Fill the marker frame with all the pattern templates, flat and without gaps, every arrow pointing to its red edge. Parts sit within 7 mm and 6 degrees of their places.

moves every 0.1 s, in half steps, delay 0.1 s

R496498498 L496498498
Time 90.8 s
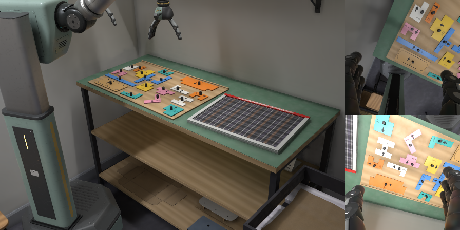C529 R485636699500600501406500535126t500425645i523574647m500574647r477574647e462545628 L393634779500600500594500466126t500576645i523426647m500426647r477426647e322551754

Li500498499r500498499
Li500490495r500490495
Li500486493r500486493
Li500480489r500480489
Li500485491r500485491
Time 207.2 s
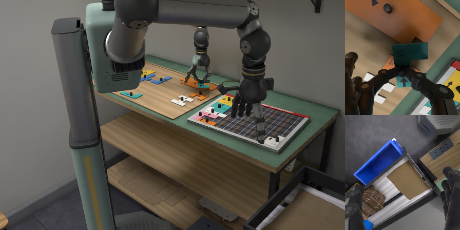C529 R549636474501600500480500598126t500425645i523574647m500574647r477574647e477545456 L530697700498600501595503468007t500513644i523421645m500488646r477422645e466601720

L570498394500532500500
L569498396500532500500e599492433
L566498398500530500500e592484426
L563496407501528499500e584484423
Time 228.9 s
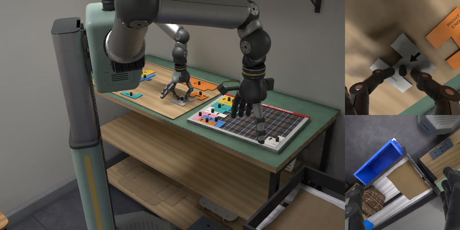C529 R549636474501600500480500598126t500425645i523574647m500574647r477574647e477545456 L502711682500600501600500493025t500522644i523398629m500480646r477399631e456599724

Lm500501500r500498498
Lt500496500m500504500
hold
Lm500504500
Lt500496500m500504500
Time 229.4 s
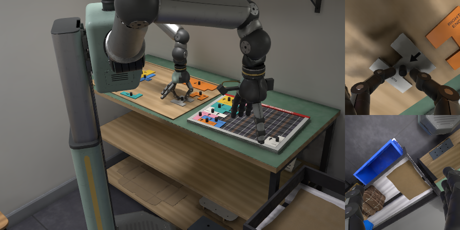C529 R549636474501600500480500598126t500425645i523574647m500574647r477574647e477545456 L502711682500600501600500493021t500520644i523398629m500482646r477400632e456599724

Lt500496501m500504501
Lm500504501
Lt500496500m500505500
Lt500495500m500506500
Lt500495498i500501501m500508497r500498498
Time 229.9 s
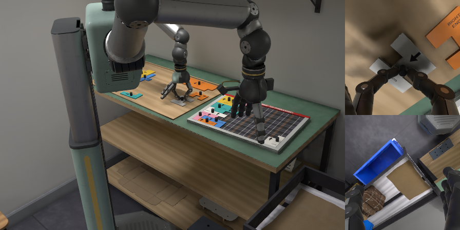C529 R549636474501600500480500598126t500425645i523574647m500574647r477574647e477545456 L502711682500600501600500493011t500516645i523398629m500487647r477400632e456599724

Lt500487494i500505504m500521489r500501500
Lt500479489i500506505m500532481r500503503
Lt500478488i500506505m500533479r500505504
L499492501t500477489i500506505m500533480r500505504
L499482501t500478489i500506505r500505504
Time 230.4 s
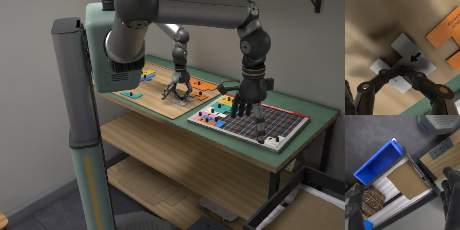C529 R549636474501600500480500598126t500425645i523574647m500574647r477574647e477545456 L502711682500600501600500493007t500514644i523403633m500489646r477404635e456599724

L497468500i500507505r500505503
L497460500i500507504
L497458500i500505503r500503502
L499460499i500505503r500505503
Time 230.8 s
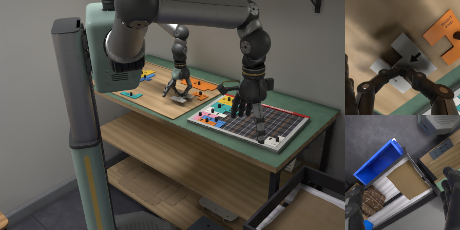C529 R549636474501600500480500598126t500425645i523574647m500574647r477574647e477545456 L502705682501600501600499493007t500514644i523411639m500489646r477411640e453597724

L500476500i500507504r500506503
Li500506503r500503502
Lr500503502
L497500500i500503501r500503502
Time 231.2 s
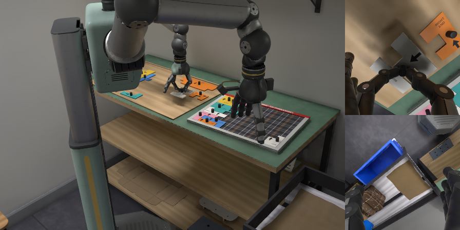C529 R549636474501600500480500598126t500425645i523574647m500574647r477574647e477545456 L502699682501600501600499493007t500514644i523417643m500489646r477416642e452596725

Li500503501r500501500
hold
L502494496500494500500i500502501r500500499
L510488488499480501500r500502501
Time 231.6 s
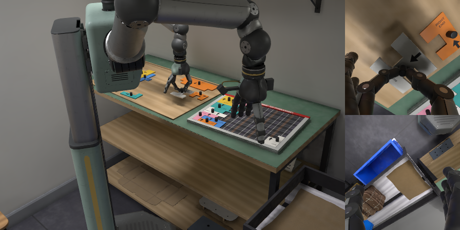C529 R549636474501600500480500598126t500425645i523574647m500574647r477574647e477545456 L502699682500600501600500494007t500514644i523421645m500489646r477417643e452596725

L522486476499460501500r500504502e541488488
L536492465501436501500r500505502e561488483
L546496456501420501500e578496475
Re501498501 L548500452499416501500e574502473
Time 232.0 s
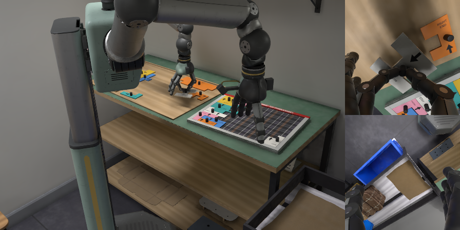C529 R549636474501600500480500598126t500425645i523574647m500574647r477574647e478545456 L508698676500600501595500530007t500514644i523422645m500489646r477421645e460594723

L548500452499414501500e569502470
L545498454499414501500e563504468
L548496452499412501500
L548498452499414501500
